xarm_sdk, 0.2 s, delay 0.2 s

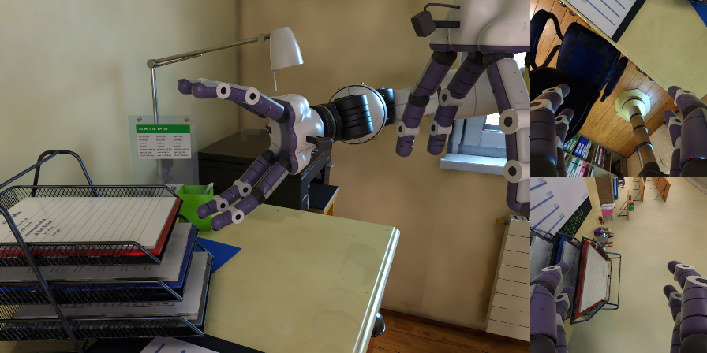R 916 319 292, 79 61 -11, 9 7 99, 202, tips 29 -117 235, 29 117 235, -29 117 235, -29 -117 235. L 520 430 326, 0 0 -100, 32 -95 0, 202, tips 29 117 235, 29 -117 234, -29 -117 234, -29 117 234. Camera 758 1006 487, 8 -95 -32, -100 -9 1
right.set_servo_cartesian([916.0, 319.1, 291.9, 96.3, 0.0, 127.6])
right.set_gripper_position(850)
right.move_thumb(29.5, -116.8, 234.6)
right.move_index(29.5, 116.6, 234.6)
right.move_middle(-29.5, 116.6, 234.6)
right.move_ring(-29.5, -116.6, 234.6)
left.set_servo_cartesian([520.0, 430.1, 325.9, -179.9, 0.0, 18.9])
left.set_gripper_position(850)
left.move_thumb(29.5, 116.9, 234.5)
left.move_index(29.5, -116.9, 234.5)
left.move_middle(-29.5, -116.9, 234.5)
left.move_ring(-29.5, 116.9, 234.5)

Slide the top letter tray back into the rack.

right.set_servo_cartesian([972.0, 322.3, 279.2, 96.1, 0.0, 127.8])
right.move_thumb(29.5, -116.6, 234.7)
right.move_index(29.5, 116.3, 234.7)
right.move_middle(-29.5, 116.3, 234.7)
right.move_ring(-29.5, -116.3, 234.7)
left.set_servo_cartesian([520.1, 430.1, 325.8, -180.0, 0.0, 18.9])
